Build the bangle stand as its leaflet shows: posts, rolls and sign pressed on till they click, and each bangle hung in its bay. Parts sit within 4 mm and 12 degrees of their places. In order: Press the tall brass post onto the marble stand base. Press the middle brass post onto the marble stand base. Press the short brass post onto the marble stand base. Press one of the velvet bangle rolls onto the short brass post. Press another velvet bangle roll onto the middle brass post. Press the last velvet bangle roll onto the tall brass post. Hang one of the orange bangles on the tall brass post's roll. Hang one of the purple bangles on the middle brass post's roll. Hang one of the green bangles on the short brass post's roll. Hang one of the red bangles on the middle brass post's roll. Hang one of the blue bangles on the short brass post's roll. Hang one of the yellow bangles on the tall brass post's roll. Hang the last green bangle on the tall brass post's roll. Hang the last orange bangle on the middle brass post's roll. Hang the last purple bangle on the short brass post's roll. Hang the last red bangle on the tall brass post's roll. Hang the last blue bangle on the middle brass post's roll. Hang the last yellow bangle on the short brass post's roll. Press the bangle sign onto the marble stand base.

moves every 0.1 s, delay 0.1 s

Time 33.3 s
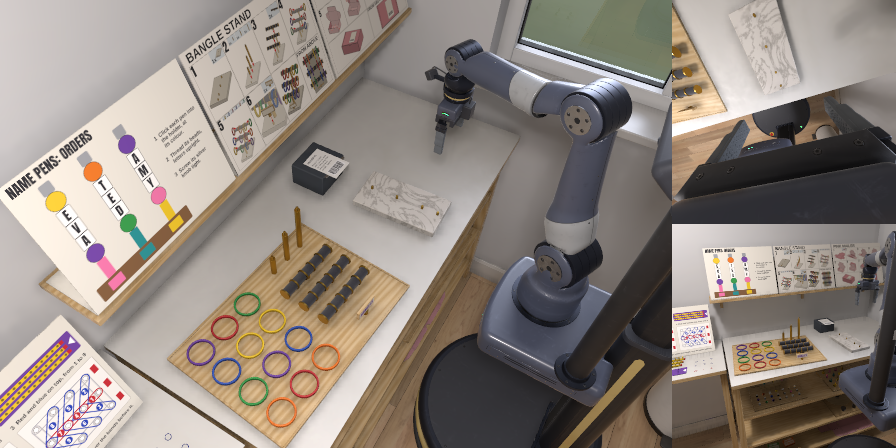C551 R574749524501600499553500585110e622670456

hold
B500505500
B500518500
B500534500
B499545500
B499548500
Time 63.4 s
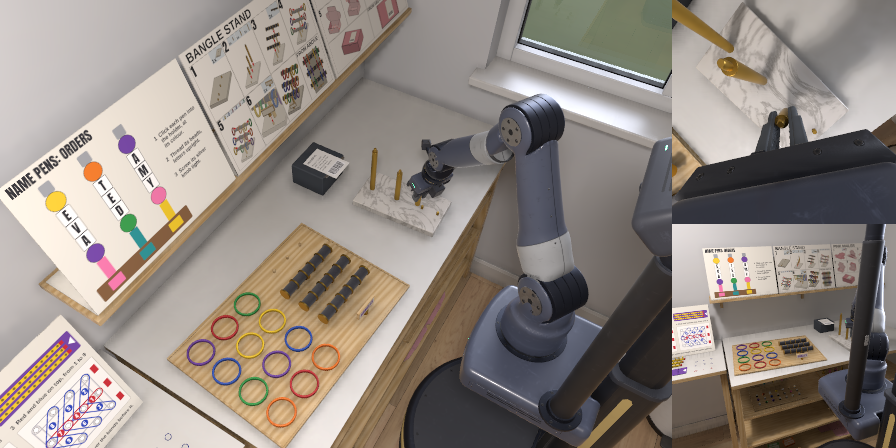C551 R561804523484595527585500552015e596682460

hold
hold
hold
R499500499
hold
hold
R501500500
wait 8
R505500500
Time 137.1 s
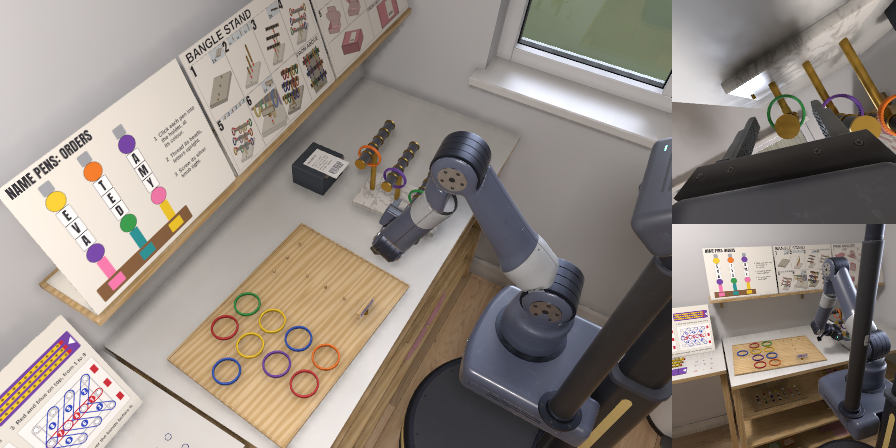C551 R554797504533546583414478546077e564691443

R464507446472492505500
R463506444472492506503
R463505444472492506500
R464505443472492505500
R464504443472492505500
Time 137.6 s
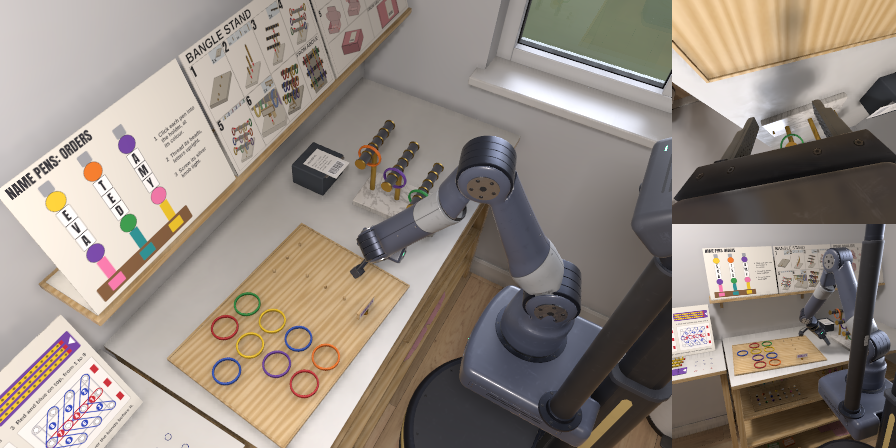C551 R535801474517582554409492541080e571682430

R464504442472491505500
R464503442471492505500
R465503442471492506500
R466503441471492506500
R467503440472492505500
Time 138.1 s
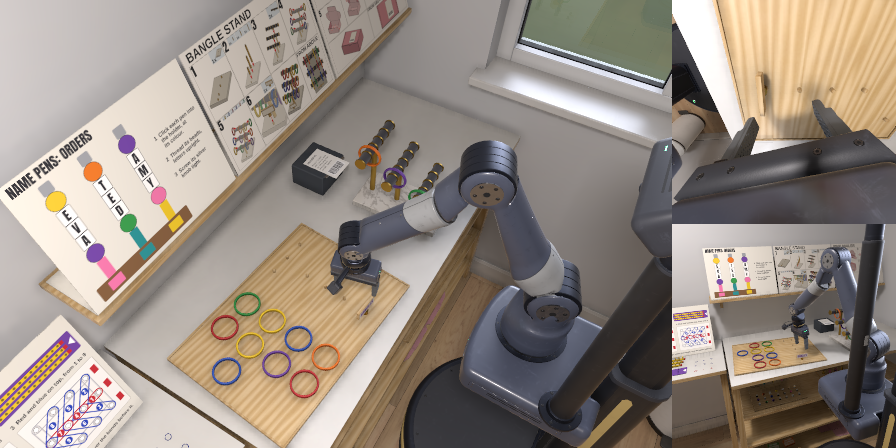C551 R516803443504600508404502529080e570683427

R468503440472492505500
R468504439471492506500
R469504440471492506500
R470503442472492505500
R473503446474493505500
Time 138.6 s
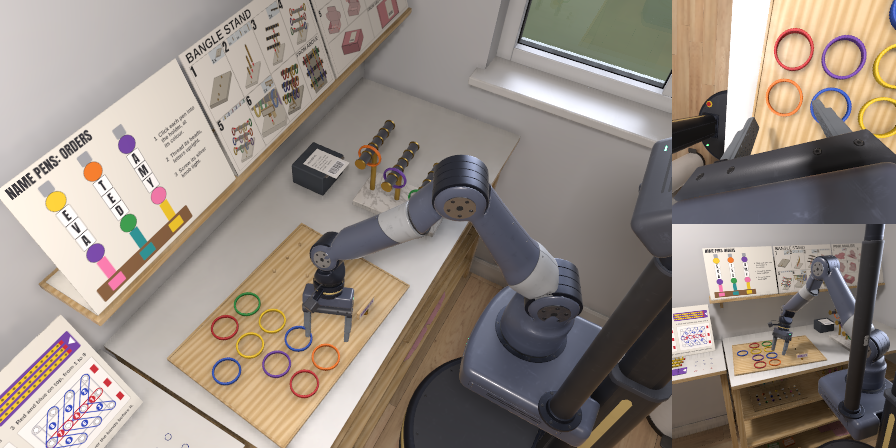C551 R498805410498591458401504512080e559691427

R477504453477494504500
R485507469484496503500
R491510483490498502500
R497506494
R500502499
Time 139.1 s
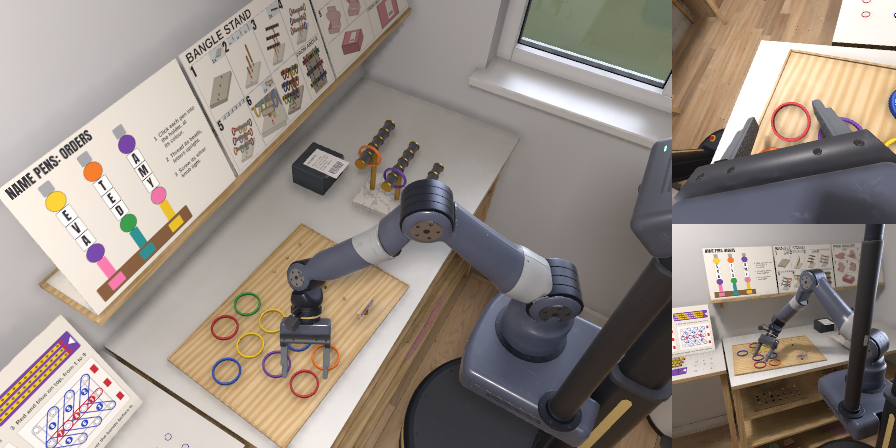C551 R487809389499572430400501502080e546705425

hold
R501500500
hold
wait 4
R502499501
hold
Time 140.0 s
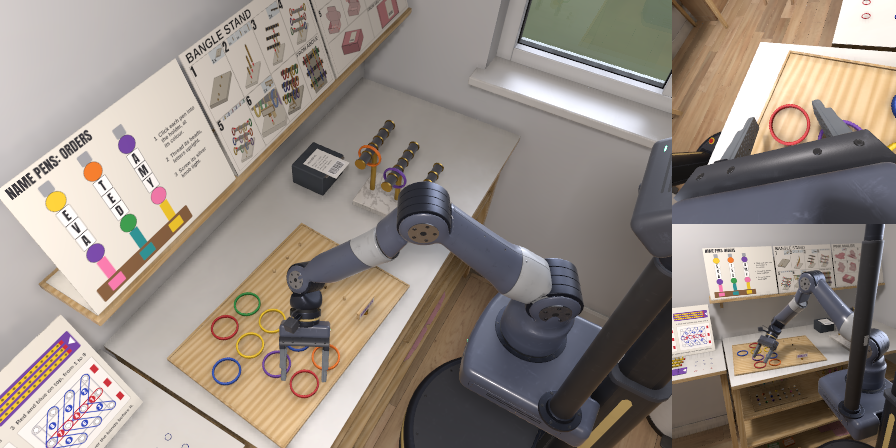C551 R487810388499571429400500502080e545706425

hold
hold
R501506500
R501514500
R501517500
R500514500
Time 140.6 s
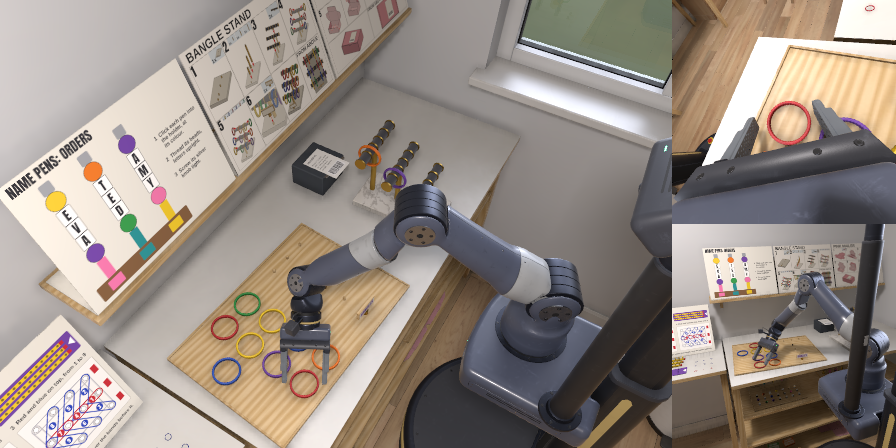C551 R487814388499571429400500502080e544707425

R501508500
hold
hold
R501499501500500501480
hold
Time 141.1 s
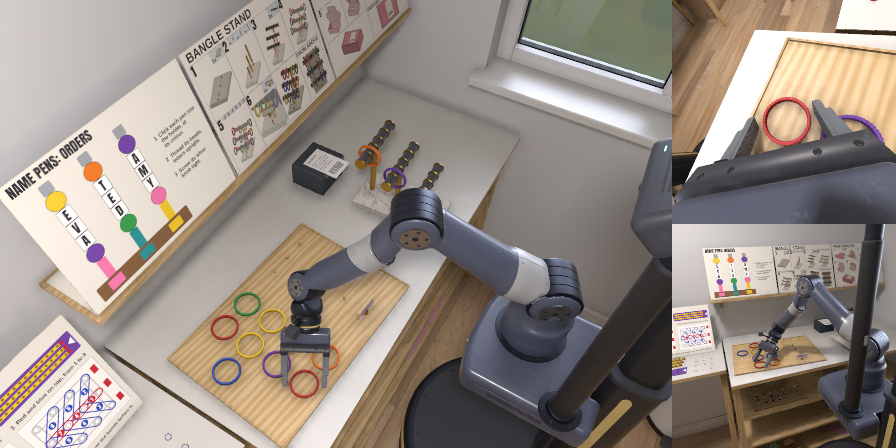C551 R487817388499571429400500502080e542710425

R501499500500500500500
hold
hold
hold
R501499501500500500492
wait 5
R502490501
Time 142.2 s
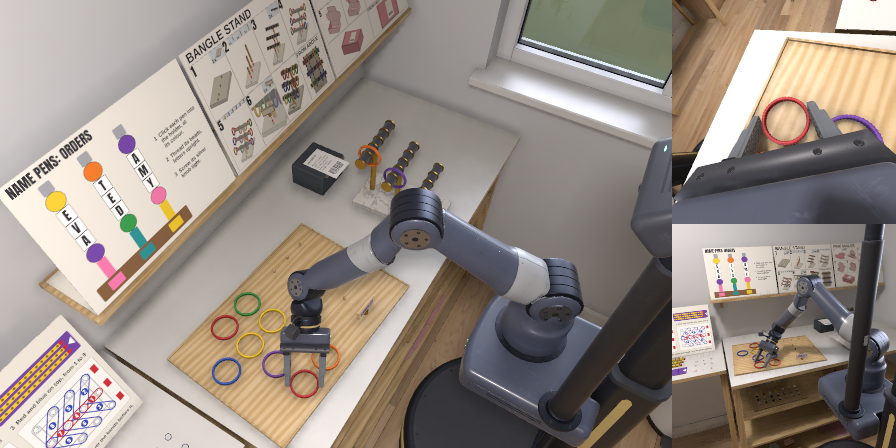C551 R487817388499571429400500502066e542710425

R504480504499500498500
R511475513498500493500
R519475525497501487500
R526475537499503483500
R531476546501503482500
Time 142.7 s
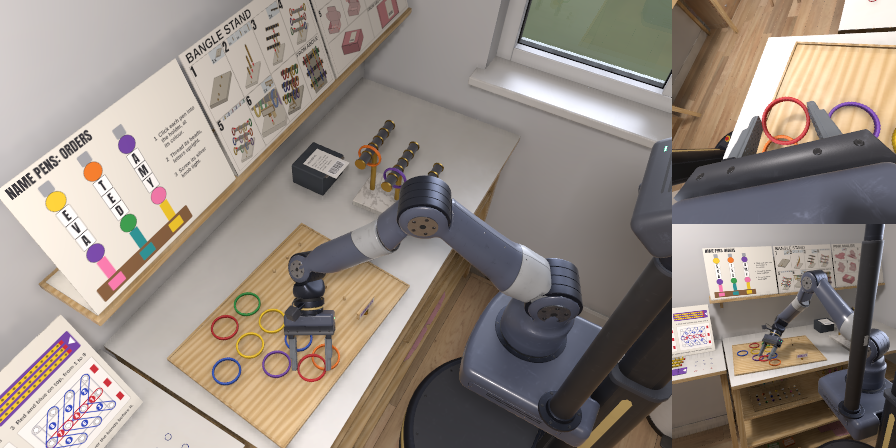C551 R493807396507569428401514504066e546705429

R533478550504504484500
R534480552507504485500
R534481552509504487500
R534482554511504489500
R533483555513504491500
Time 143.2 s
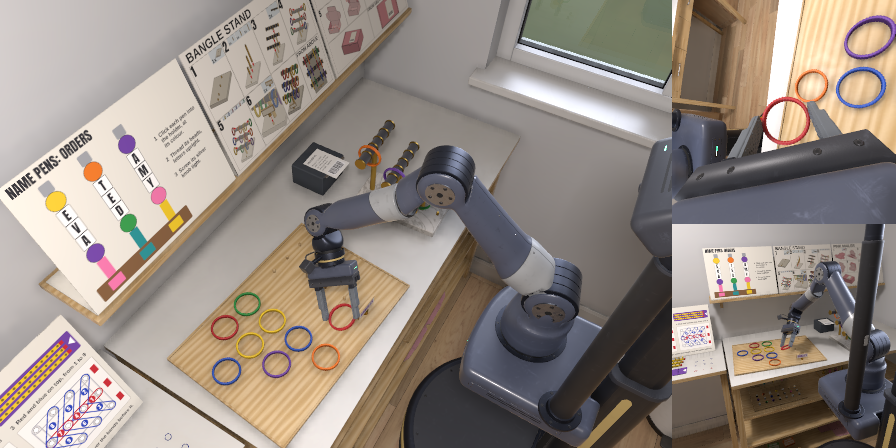C551 R510796423520573434409539515066e556697440

R533484555515504492500
R533485555516504493500
R533485555516504494500
R532485556517504495500
R532486556519504496500
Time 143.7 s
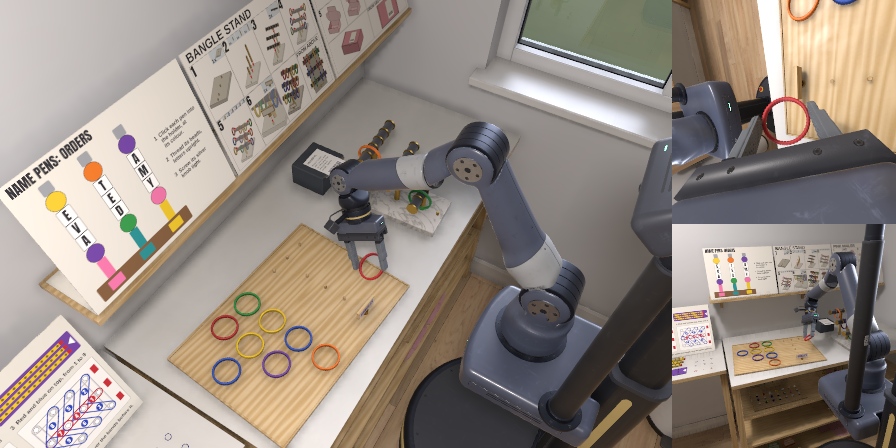C551 R527787453525585454417543534066e570687446

R532486556520504496500
R533486558520503497500
R532486558520503497500
R532486558521503497500
R531486558521503498500
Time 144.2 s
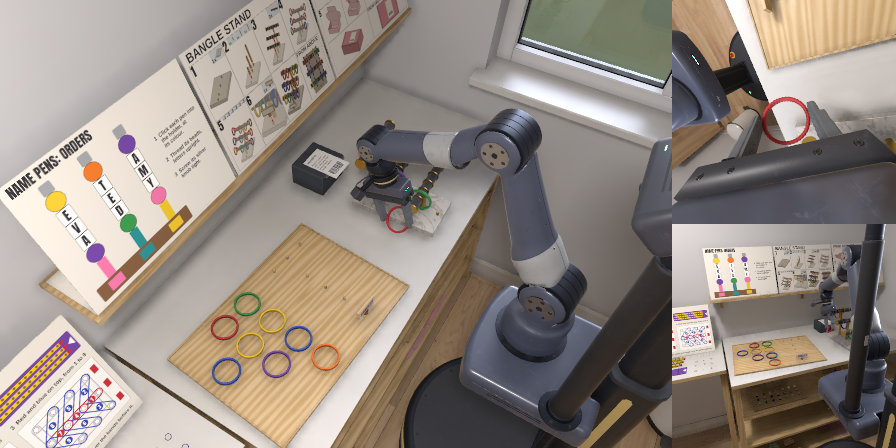C551 R544780484528595484422532554066e583681447

R532486559521503498500
R531487559521502498500
R530487560522502498500
R528488561522502499500
R526490562521501500500
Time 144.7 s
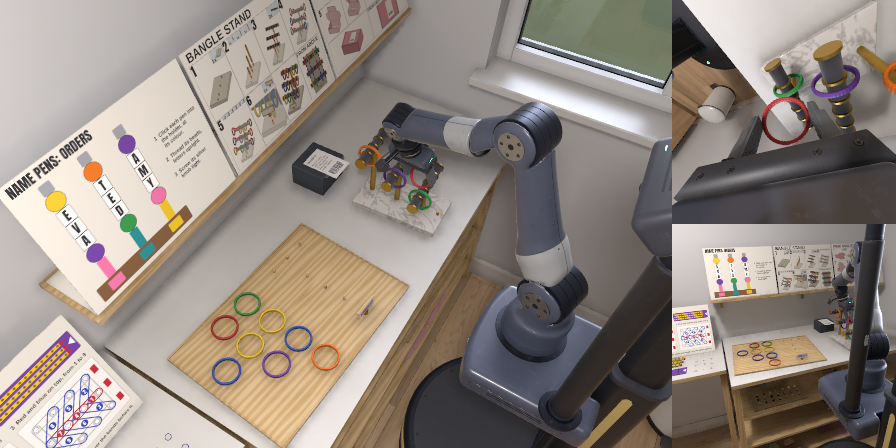C551 R560773516531593519426511566066e591678448

R523493563521499501500
R520496563521498502500
R511503561519496504500
R500512555515493506500
R486522540509490507500
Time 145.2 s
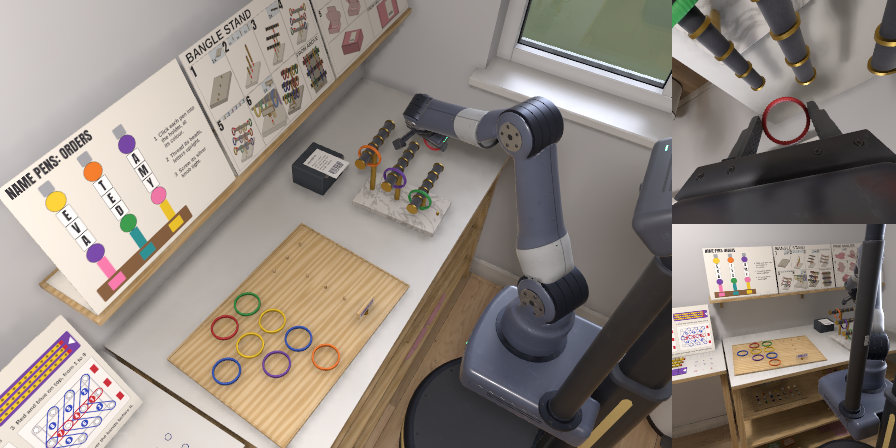C551 R569772549526582551424485563066e594680456

R477528523503488507500
R479526509501491506500
R487520501500495504500
R494511499
R498504499
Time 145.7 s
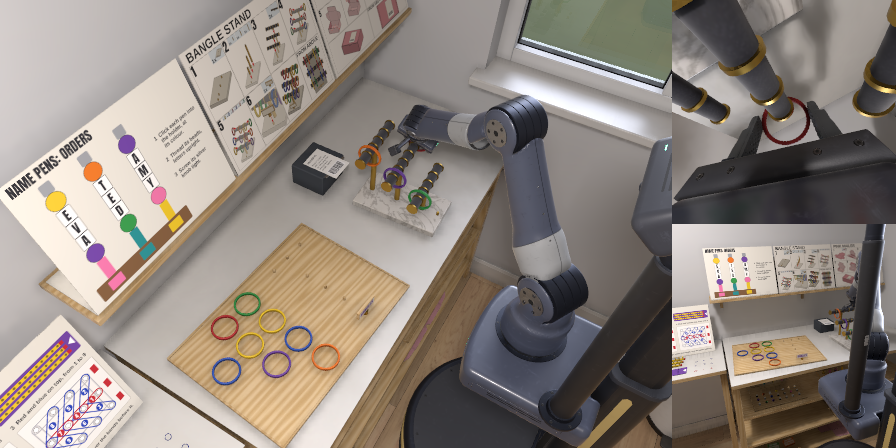C551 R561785557511581557418475551066e591686465

hold
R500500499
hold
hold
hold
hold
R500500499
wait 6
R496499491
R490499481
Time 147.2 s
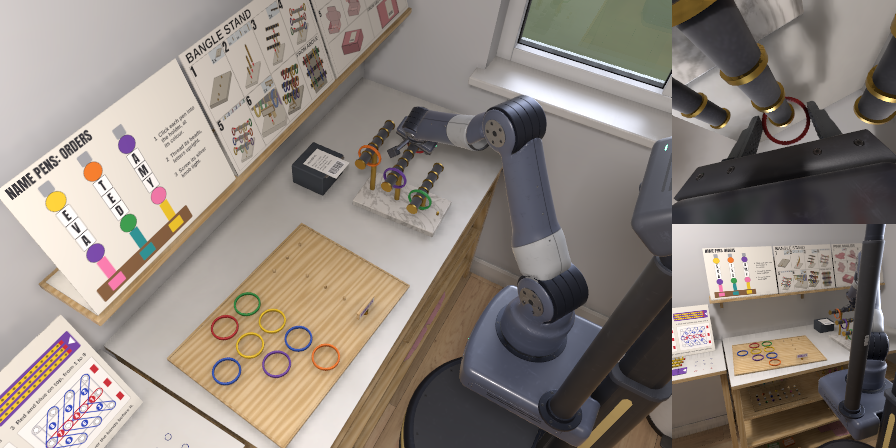C551 R561785557510582557418475551066e590687465

R486500473
R484500470
R484500469
R485501471
R490505479
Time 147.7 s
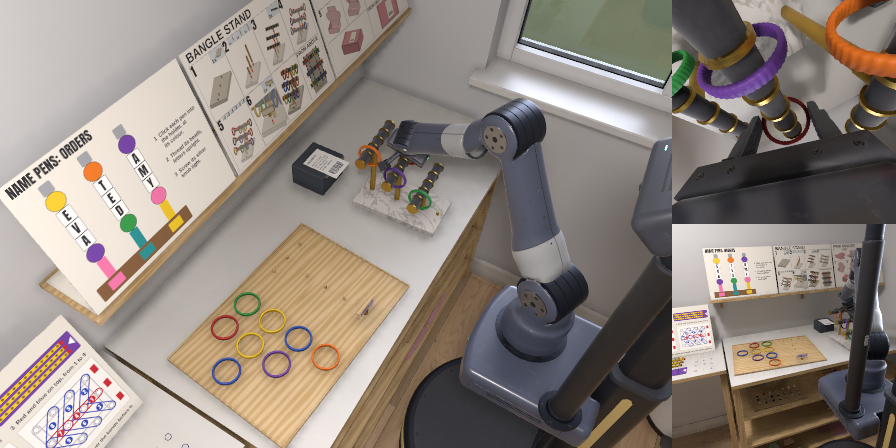C551 R553785544510581557418474551066e588684458

R495508489499500500510
hold
R500501499500500500500
hold
hold
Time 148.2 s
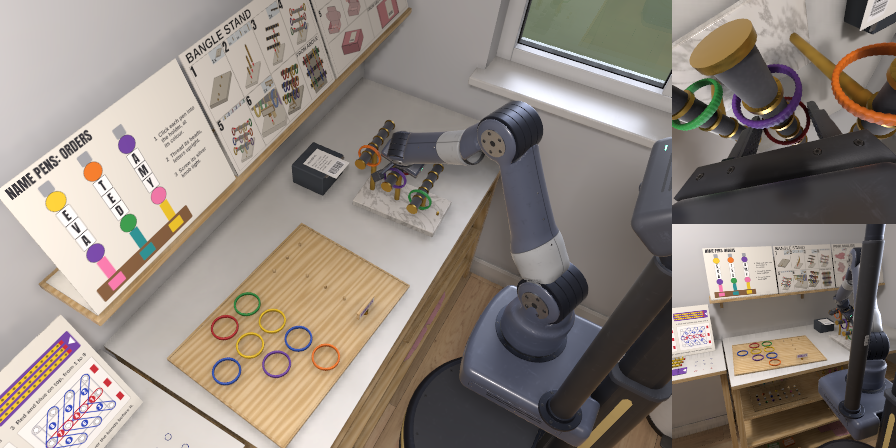C551 R550788538510582557418475551068e586683456

hold
hold
hold
hold
hold
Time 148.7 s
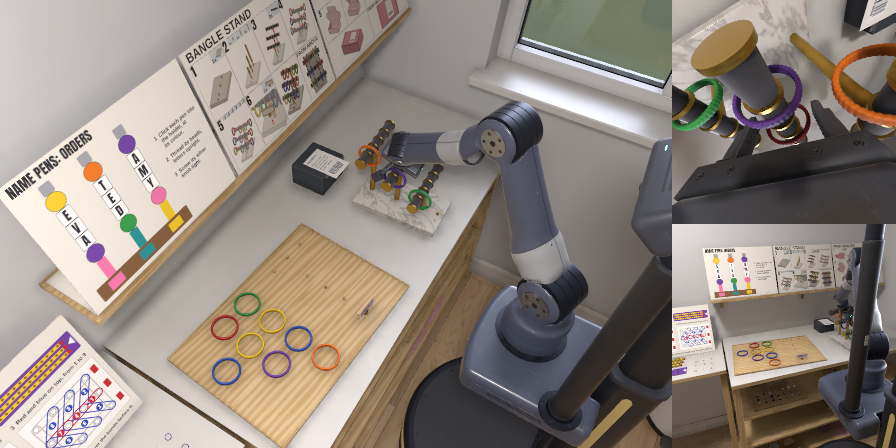C551 R550788538510582557418475551076e586683456

hold
R500492494
R499483486499500500500
R497473473495501500500
R496468461489501500503
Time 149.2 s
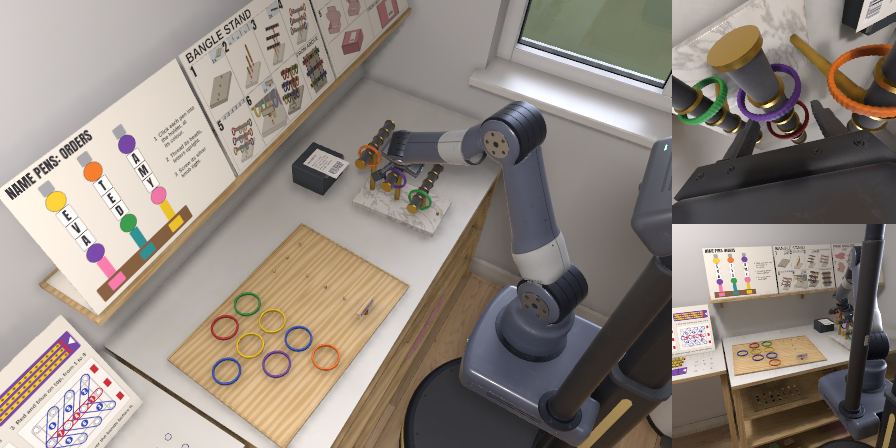C551 R550784535511582557418475551076e587681453

R491471450484499498500
R485479442481496496500
R477494439481490494500
R471507440481485492500
R468521446483482491500
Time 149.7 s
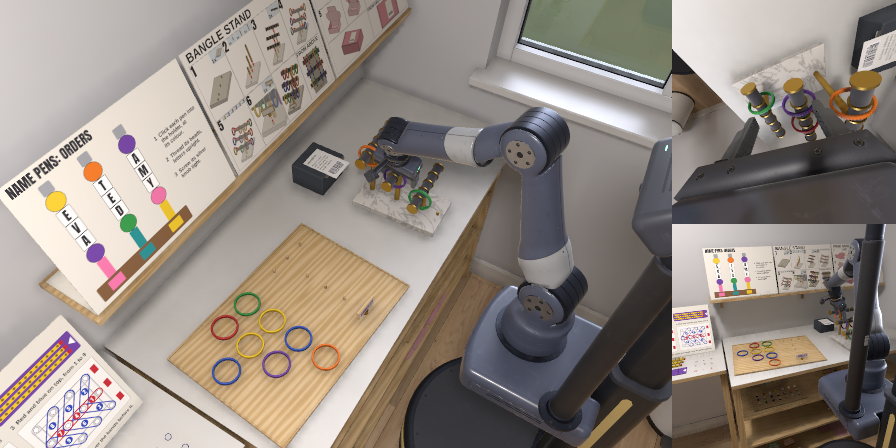C551 R543772508513593533414494550079e592675441

R466529451485480492500
R465532452484481494500
R463531451483484497500
R464528450482488500500
R464526447480491502500
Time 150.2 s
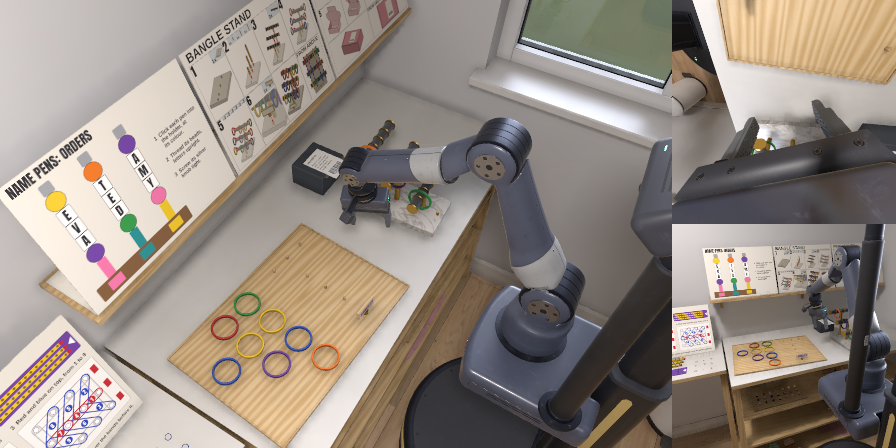C551 R524786481518598510403516518079e576682441

R464523445478494503500
R463520444477496504500
R463518444477498506500
R464517444476499507500
R464516442475501507500
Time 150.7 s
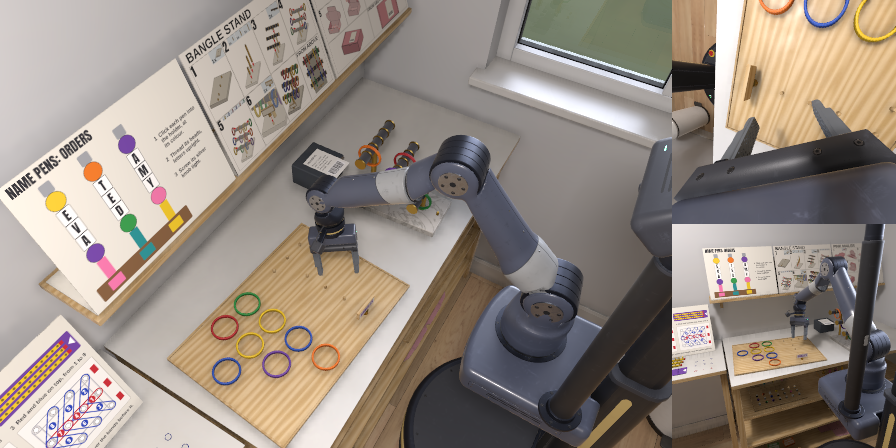C551 R504798451513595473401514501079e561693441

R464514443475502507500
R466512447476503507500
R470511454479503506500
R479512468485503505500
R489512482491502503500
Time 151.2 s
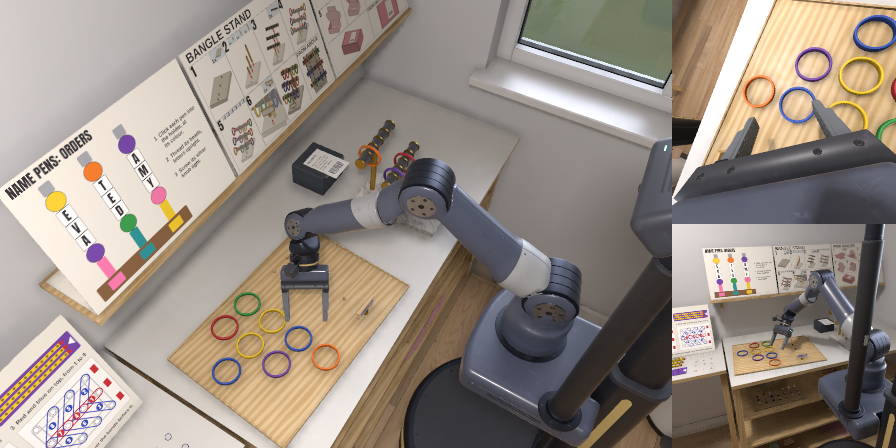C551 R486806422502576436400503500079e547707441

R496507492
R499502498498501501500
hold
R501500501
hold
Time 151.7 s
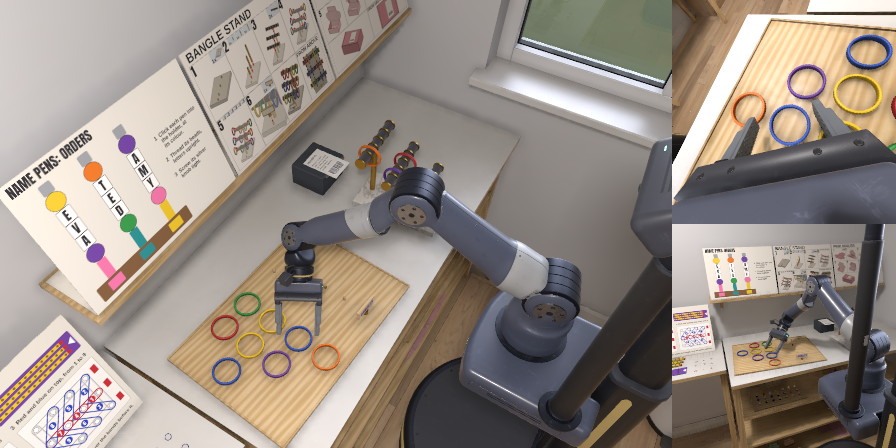C551 R482810417499571429400500502079e544712441

hold
hold
hold
R502499500
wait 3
R501506500
R501514500
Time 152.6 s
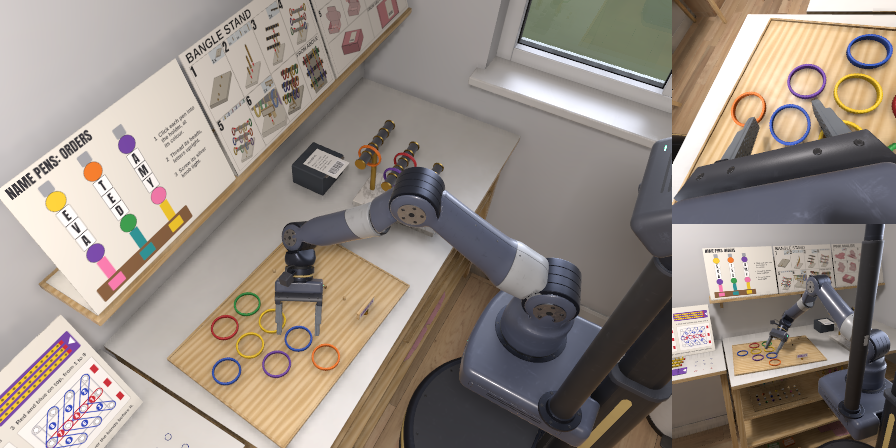C551 R482811417499571429400500502079e544712441

R501517500
R501515500
R502509500
hold
hold
